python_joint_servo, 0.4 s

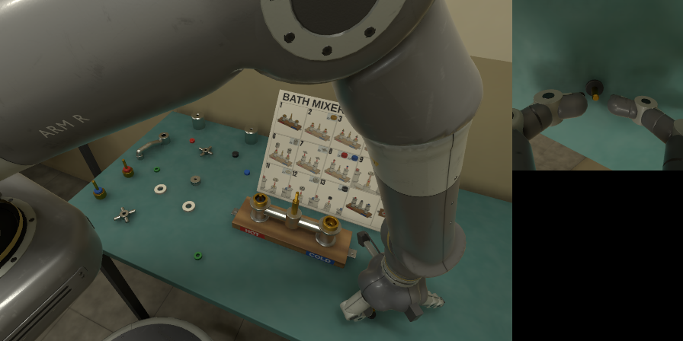R joints 60 59 7 94 -19 27 -8, 402 -475 31, 6 -5 -100, 72 -69 8, 19, tips 0 -23 157, 30 125 157, 0 20 160, -30 125 157. Torso joints 907. Camera 72 -367 661, 62 34 -70, 49 -87 1
arm.servo_j([1.048, 1.030, 0.121, 1.647, -0.337, 0.465, -0.142])
arm.gripper.move(0.019)
arm.move_thumb(0.000, -0.023, 0.157)
arm.move_index(0.030, 0.125, 0.157)
arm.move_middle(0.000, 0.020, 0.160)
arm.move_ring(-0.030, 0.125, 0.157)
torso.move(0.907)

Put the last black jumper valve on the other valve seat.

arm.servo_j([1.043, 1.067, 0.114, 1.628, -0.333, 0.441, -0.134])
arm.move_thumb(0.000, -0.023, 0.158)
arm.move_index(0.030, 0.124, 0.158)
arm.move_ring(-0.030, 0.124, 0.157)
